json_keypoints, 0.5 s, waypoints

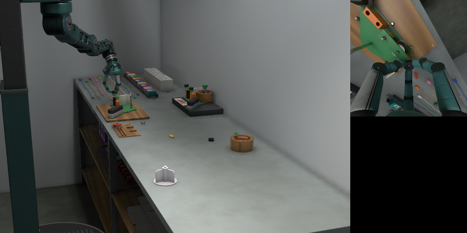R 396 431 899, 0 0 -100, -35 94 0, 19, tips 0 -17 153, 16 9 152, -16 9 153. Base. Camera -116 -2298 1526, 29 92 -27, 95 -30 0
{"arm": {"points": [395.6, 431.7, 1018.8, 402.6, 413.0, 898.8, 388.8, 449.7, 898.7], "thumb": [0.0, -17.2, 152.8], "index": [15.9, 9.2, 152.1], "middle": [-15.7, 9.1, 152.7]}, "base": [0.0, 0.0, 0.000]}

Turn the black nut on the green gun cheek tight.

{"arm": {"points": [394.8, 429.5, 1019.7, 404.4, 412.1, 899.7, 385.0, 446.9, 899.7], "thumb": [0.0, -18.4, 152.8], "index": [17.0, 9.2, 152.2], "middle": [-16.9, 9.2, 152.9]}}
